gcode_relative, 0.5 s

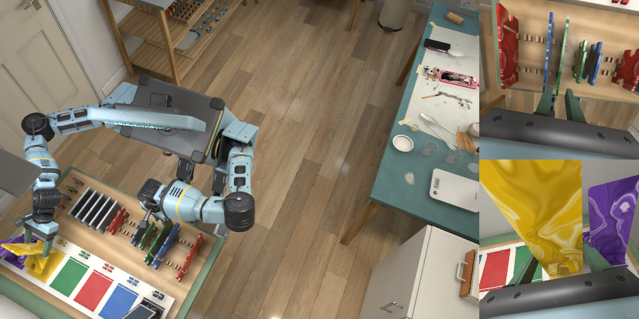R 666 -306 141, 74 -4 -67, -6 -100 0, 81. L 397 74 159, 9 0 -100, -15 -99 -1, 24. Base. Camera 726 548 1417, -47 -21 -86, -38 92 -1

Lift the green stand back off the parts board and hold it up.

T1 G91 G1 X0.1 Y-0.1 Z0.4 A-0.4 B-0.1 C0.0 S71.0
T2 G91 G1 X-9.7 Y2.3 Z-34.5 A-0.1 B3.9 C4.1 S24.0
